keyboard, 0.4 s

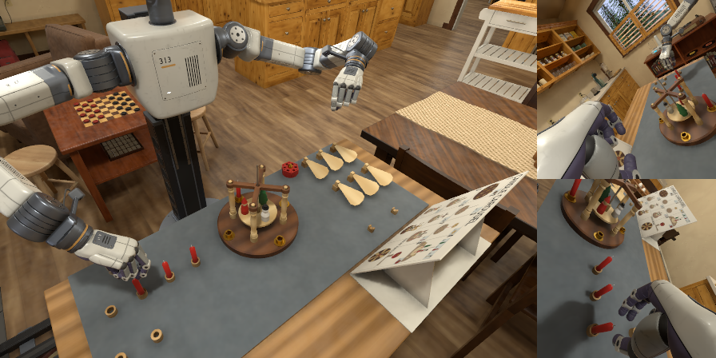R -308 626 360, 2 99 -14, 99 0 14, 26, tips 15 26 125, 24 67 126, 6 68 125, -10 40 66, -22 39 60. L 206 456 795, -17 91 -37, 37 41 83, 18, tips 17 -24 107, 17 -70 108, 7 -44 74, -10 -40 66, -21 -39 59. Base. Camera 746, 1 68 74, 100 -2 0

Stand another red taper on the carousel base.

R> d1 f15
